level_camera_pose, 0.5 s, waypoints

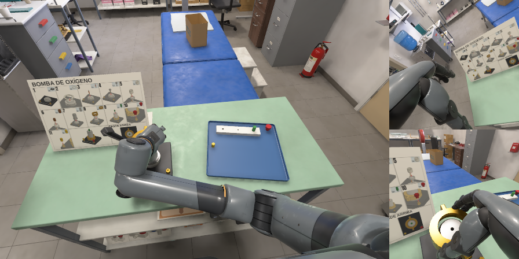R -172 519 380, -43 84 32, 60 0 80, 83, tips 18 -3 124, 28 95 125, 6 97 125, -14 43 56. L -460 224 171, 0 100 -1, 43 -1 -90, 96, tips 17 13 122, 29 -106 123, 6 -107 125, -18 -107 121. Base. Head -8 50. Camera 679, 0 77 64, 100 0 0
R457630345457584532560500580083t500500500i500500500m500500500r500500500 L385556293500600499543499410096t500500500i500500500m500500500r500500500 B500500500 E500500

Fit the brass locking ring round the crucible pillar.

R457639345457584533560499580068t502537499i499483501m500483499 L385556292
